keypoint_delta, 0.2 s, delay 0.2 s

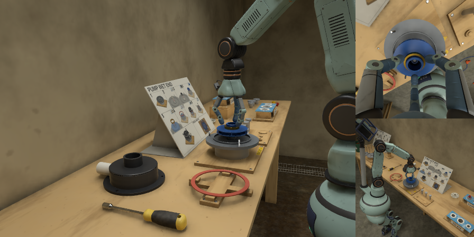R 184 234 935, 0 100 0, 100 0 -5, 53, tips 0 -34 147, 29 17 147, -32 18 146. Base. Camera 372, -1 23 97, 100 4 0

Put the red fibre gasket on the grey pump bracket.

R482476447425501483576501512t500458500i537521500m464521500 B500500500
